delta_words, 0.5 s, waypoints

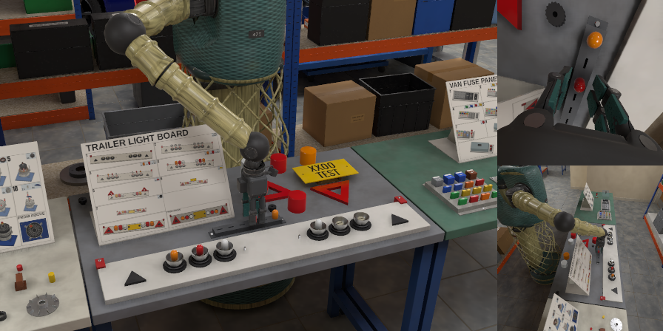R 22 1012 1505, 0 100 0, 35 0 -94, 40. Base. Camera 1058, 0 49 87, 100 -1 0

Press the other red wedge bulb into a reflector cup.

R down 1 tipaway 0
